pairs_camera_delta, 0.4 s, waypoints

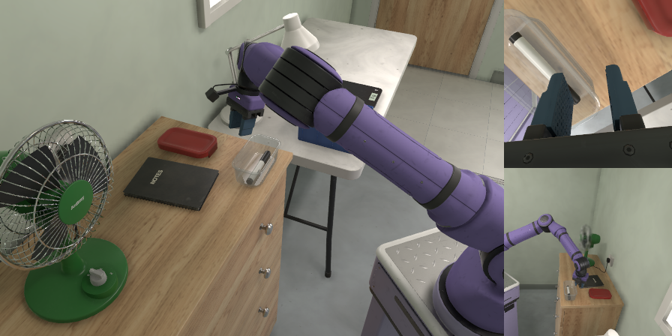R -30 -109 1198, -19 85 50, -61 -50 61, 34. Camera 1756, 0 -76 -65

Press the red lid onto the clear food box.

position x=-59 y=-34 z=+41 rotation rx=+1.8 ry=+29.5 rz=+27.5
